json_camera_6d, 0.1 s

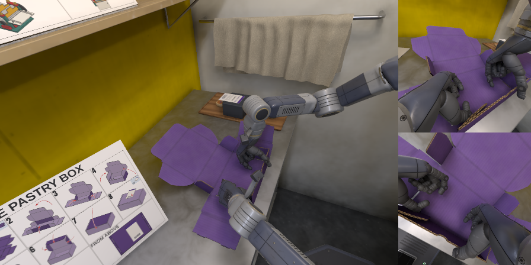R 211 124 799, 56 78 27, -67 25 70, 47, tips 13 -1 124, 15 77 125, 6 44 67, -10 41 60, -21 41 54. L 144 195 752, 53 18 83, 76 31 -56, 16, tips 16 -26 106, 17 -70 107, 6 -43 74, -10 -40 66, -21 -39 60. Base. Camera 640, -12 -79 -61
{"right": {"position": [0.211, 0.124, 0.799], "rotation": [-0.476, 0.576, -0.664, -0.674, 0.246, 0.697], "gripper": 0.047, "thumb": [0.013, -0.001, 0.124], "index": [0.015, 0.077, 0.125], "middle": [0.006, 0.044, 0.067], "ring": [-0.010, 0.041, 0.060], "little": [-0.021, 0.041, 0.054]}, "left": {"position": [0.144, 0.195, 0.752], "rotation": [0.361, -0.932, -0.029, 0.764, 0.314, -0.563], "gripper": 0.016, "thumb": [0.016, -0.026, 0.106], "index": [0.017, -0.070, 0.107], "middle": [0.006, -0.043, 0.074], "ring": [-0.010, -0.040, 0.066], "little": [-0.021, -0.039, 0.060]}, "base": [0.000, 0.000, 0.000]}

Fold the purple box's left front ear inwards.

{"right": {"position": [0.213, 0.130, 0.804], "rotation": [-0.477, 0.580, -0.660, -0.665, 0.253, 0.703], "gripper": 0.032, "thumb": [0.015, 0.008, 0.125], "index": [0.015, 0.085, 0.126], "middle": [0.006, 0.044, 0.065], "ring": [-0.010, 0.042, 0.058], "little": [-0.021, 0.041, 0.053]}, "left": {"position": [0.127, 0.181, 0.736], "rotation": [0.355, -0.934, -0.030, 0.766, 0.309, -0.563], "gripper": 0.020, "thumb": [0.019, -0.021, 0.107], "index": [0.017, -0.070, 0.107], "middle": [0.006, -0.043, 0.074], "ring": [-0.010, -0.040, 0.065], "little": [-0.021, -0.039, 0.060]}, "base": [0.000, 0.000, 0.001]}
